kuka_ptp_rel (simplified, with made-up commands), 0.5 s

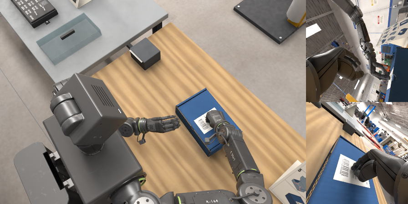R joints 79 33 -114 91 -74 13 148, 506 -16 891, 7 19 -98, 32 93 20, 0, tips 12 39 99, 20 43 106, 3 38 104, -10 42 102, -23 44 92. L joints -10 38 -53 120 57 35 -84, 360 34 964, 95 -21 -23, -4 63 -78, 18, tips 13 -24 104, 18 -55 105, 3 -55 105, -10 -55 102, -23 -57 92. Torso joints 800. Base. Camera 89 -294 2034, 21 39 -90, 84 -54 -4

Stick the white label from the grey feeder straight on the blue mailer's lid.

R: PTP_REL {A1 -0.60, A2 -0.16, A3 0.28, A4 -0.50, A5 0.23, A6 0.03, A7 -0.62}
R: GRIP(1.7)
R: SET_thumb({thumb_x -0.5, thumb_y -6.4, thumb_z 1.4})
R: SET_middle({middle_x 0.4, middle_y 0.9, middle_z -0.2})
L: PTP_REL {A1 0.05, A2 -0.03, A3 0.05, A4 -0.02, A5 0.07, A6 -0.08, A7 0.01}
